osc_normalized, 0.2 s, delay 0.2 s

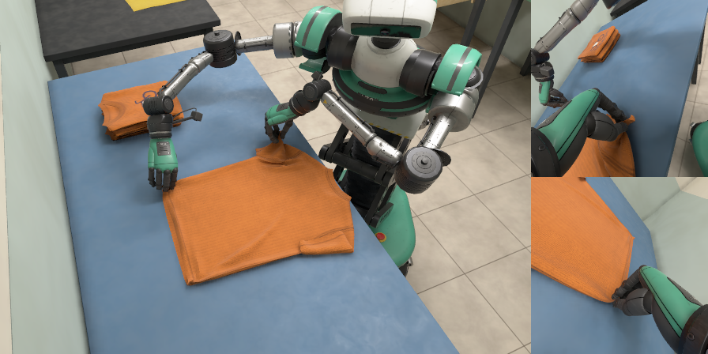R 654 -353 816, 18 -4 -98, 65 75 9, 0, tips 13 40 125, 21 49 125, 3 50 127, -12 47 122, -28 49 110. L 332 -194 841, 0 0 -100, -28 96 0, 0, tips 15 -37 125, 22 -52 126, 8 -53 126, -13 -47 122, -28 -49 109. Base. Camera 1213 332 1753, -57 -37 -73, -54 84 0

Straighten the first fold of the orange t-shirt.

[0.004, 0.001, 0.025, -0.042, 0.012, 0.013, 1.00, 0.000, 0.000, 0.000, 0.000, 0.000, 0.000, 0.000, 0.000, 0.000, 0.000, 0.000, 0.000, 0.000, 0.000, 0.000, 0.015, 0.023, 0.037, -0.035, 0.027, 0.000, 1.00, 0.000, 0.000, 0.000, 0.000, 0.000, 0.000, 0.000, 0.000, 0.000, 0.000, 0.000, 0.000, 0.000, 0.000, 0.000, 0.000, 0.000, 0.000]
